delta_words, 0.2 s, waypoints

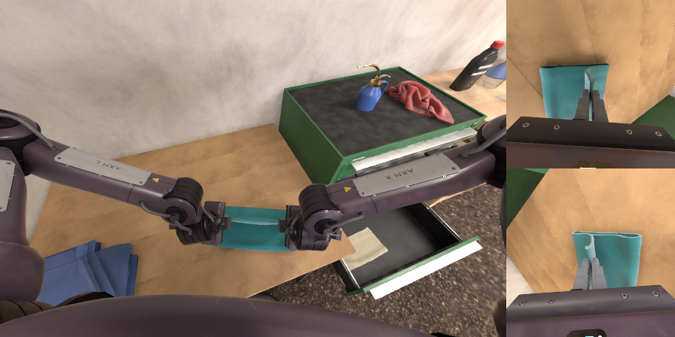R 109 591 246, -5 88 47, -7 47 -88, 4. L -94 592 259, 13 88 46, 6 -47 88, 4. Base. Head 6 52. Camera 1452, 0 79 62, 100 0 0

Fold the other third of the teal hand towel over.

R left 3 down 32 near 32 tipaway 5 close 4 L left 3 down 33 near 32 tipaway 3 close 4 B500500500 E501500
